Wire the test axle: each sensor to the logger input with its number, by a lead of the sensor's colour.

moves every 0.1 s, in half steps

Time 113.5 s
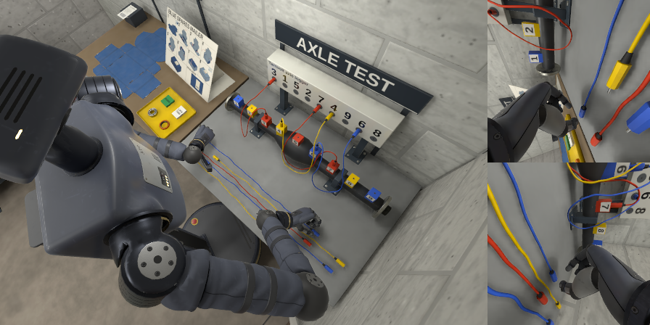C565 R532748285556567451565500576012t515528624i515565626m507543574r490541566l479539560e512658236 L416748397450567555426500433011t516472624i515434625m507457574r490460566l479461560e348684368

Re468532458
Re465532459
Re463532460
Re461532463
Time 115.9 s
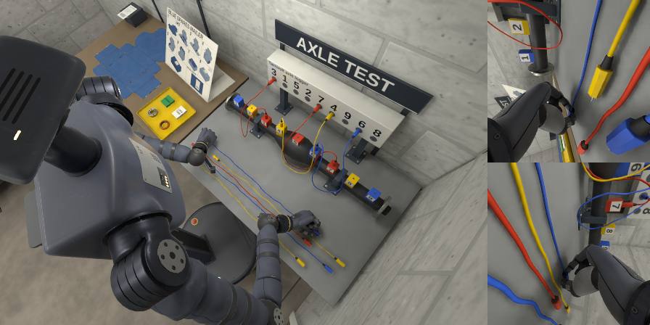C565 R533755284558566453564499577002t515534624i516559625m506543573r490541565l479539559e487678221 L417756398449567555427501432000t515463622i515439625m507456570r490460563l479461557e352686366

Rt502518493i503482493 Li503518494m500500497r500500497l501499498
Ri503482493m500500497r500500497 Lm500500497l500500498
Rm500500497r500500497l501501498 Li503518493m500500497r500500497l500500498
Rm500500497l501501498 Lt502486495i503519493m500500497l500500498
Rt503516494m500500497r500501497l501501498 Lm500500497r500499497l500499498
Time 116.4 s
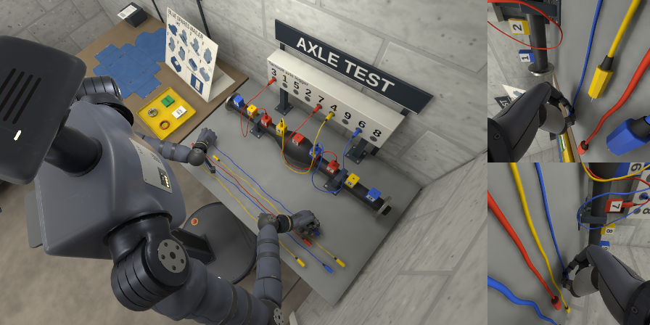C565 R533755284558567453564499577001t514535623i516559625m506544568r490540561l479540555e487678221 L417755398449567555427501432000t515463623i515439625m507456566r490460559l479460554e352686366

Rm500500497l500500498
R496504498 L497502496m500499498l500499498
R496490498m500500497r500501497l500500498 L497486496r499499499
R496470498 L499464497
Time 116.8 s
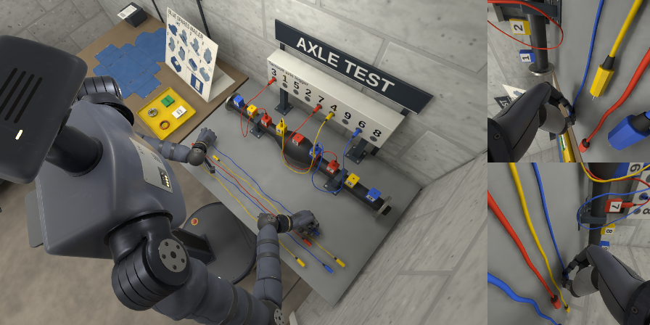C565 R533754284557567453564500577001t515535623i516558625m507544565r490542557l478540552e487678220 L416754397449567554427500431001t515464623i516440625m507455563r490459557l478459551e351686366

R504444500504502502500t502514496i503485495m500501498l500501498 L507436495500504500500t502488496i503515494m500499499r500499499l500499499
R509430500510504503500t501508498i501491497m500501498r500501499 L519422485500508500500t501493498i502509497r500499499
R517422502517510507500t501506498i501493498l500501499e522464471 L539418473500516500500t500495499i501507498r500498499
R526420503525512509500t501507498 L558422463501522503500t501492498i501509497
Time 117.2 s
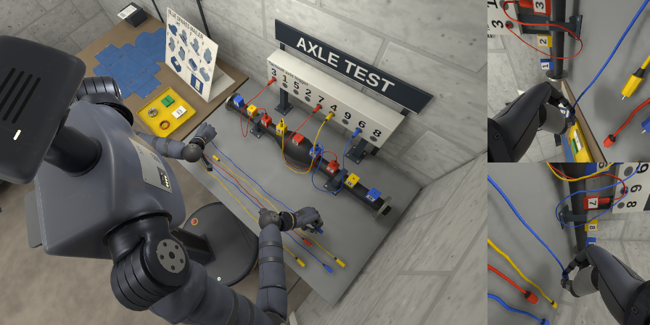C565 R535739285553573457567495574003t515534624i516558625m507545562r490543556l478542551e490673215 L422737393454567558421500438003t515465624i516441625m507454563r490457556l478458550e349684367

R532426504528514511500 L572430455502528501500t501493498i501507498e530516507
R530438503528516511500 L578438451500530500500
R529444504528516511500 L578442451500532500500t501492498
R529448504529514509500 L578442451500532500500t501493498
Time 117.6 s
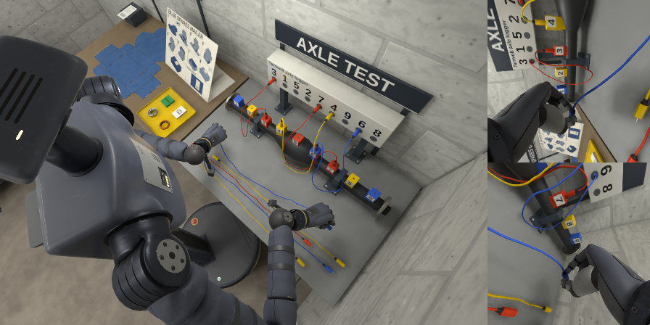C565 R541726286542585468576486564003t515534624i516559625m507545562r490543556l478542551e493666209 L440724383468567567410500457002t515465624i516440625m507454563r490457556l478458550e356688368

R529450504529514509500 L577440448500532500500
R530452503528514511500 L579440449500532500500
R532454504530516512500 L579442449500532500500e562520499
R535456507531516510500 L578442451500532500500
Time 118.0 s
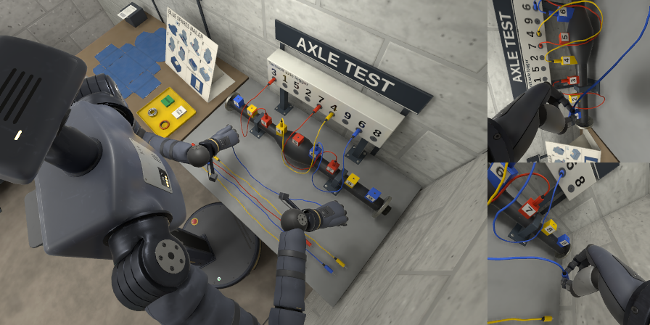C565 R547717287533593484584479551003t515534624i516558625m507545562r490543556l478542551e495661205 L457711373484566573402499479002t515465624i516440625m507454563r490457556l478458550e368693366

R536460510529514509500 L581444455498532499500t501492498i501508498
R536464513528514511500e511484497 L585448459498532499500t501493498i501507498
R537468515530514512500e512486502 L591454465500532500500
R542470515531516510500 L597462470500532500500i501508497
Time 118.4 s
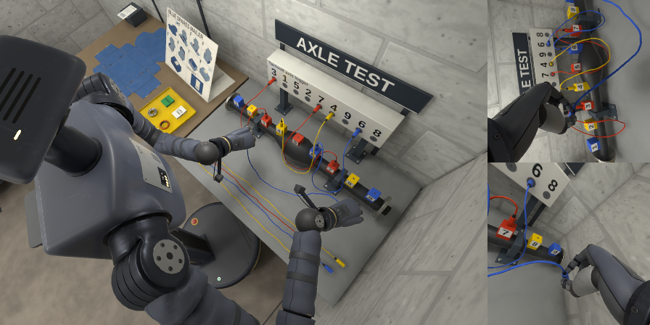C565 R555709291525597502590476537003t515534624i516558625m507545562r490543556l478542551e497658204 L477701364501567575400499503002t515465624i516440625m507454563r490457556l478458550e385696365

R542474518529516509500 L601468477498532499500t501490497i501510497
R543476521528514511500 L604474483498532499500t501488496i501512496e588488536
R544478524530514512500 L604476488498532499500t501486495i502513495e593478552
R544480524531514510500 L605478490500532500500t502484494i503515494e586474544
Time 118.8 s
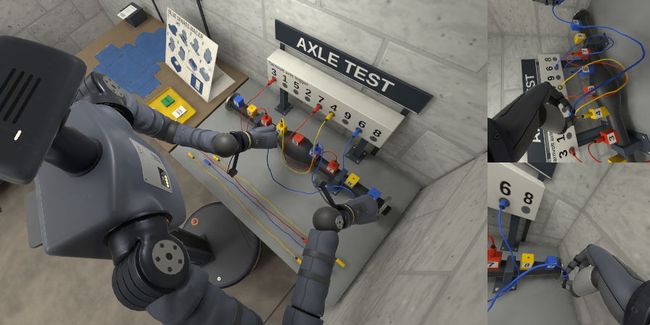C565 R564704296518596521595477521003t515534624i516558625m507545562r490543556l478542551e498658207 L500695361519567572403499526002t515465624i516441625m507454563r490457556l478458550e404694370

R544484524529514509500 L603478489498532499500t502483493i503517493
R545484522529516509500 L604478488498532499500
R545484522528516511500 L605478486498532499500t502483494
R542486523528514511500 L606478489498532499500
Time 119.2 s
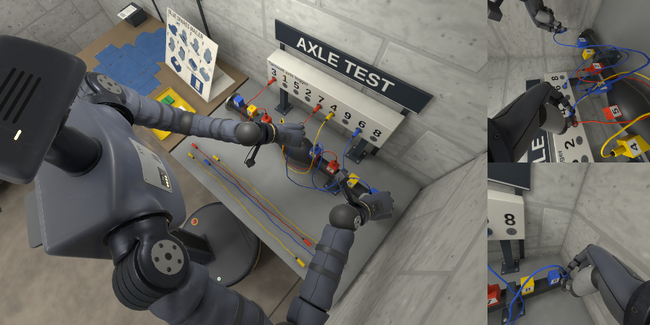C565 R574701302515591539598482506003t515534624i516558625m507545562r490543556l478542551e500661212 L523690357535567566412499547001t515464623i516441625m507454563r490457556l478458550e421688374

R542492523529514509500 L607480491498534499500
R541502524531516510500 L607488496498532499500
R540518523529516509500 L603508507498530499500
R535532519528514508500 L594532519498526499500
